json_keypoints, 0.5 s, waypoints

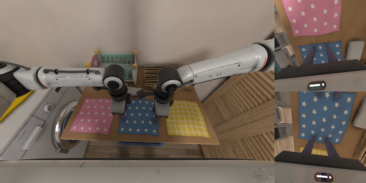R 345 -96 8, 0 0 -100, 100 -6 0, 46. L 355 69 9, 0 0 -100, 100 -6 0, 45. Base. Head 0 52. Camera 145 0 465, 62 0 -79, 0 -100 0
{"right": {"points": [344.5, -96.0, 128.1, 311.7, -94.1, 8.0, 377.6, -98.1, 8.1]}, "left": {"points": [355.2, 69.4, 129.4, 387.5, 67.4, 9.4, 322.8, 71.1, 9.4]}, "base": [0.0, 0.0, 0.000], "head": [0.000, 0.908]}

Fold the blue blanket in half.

{"right": {"points": [345.4, -96.0, 125.5, 312.7, -94.2, 5.4, 378.6, -98.1, 5.5]}, "left": {"points": [355.3, 69.5, 125.4, 387.6, 67.6, 5.4, 323.0, 71.3, 5.4]}}
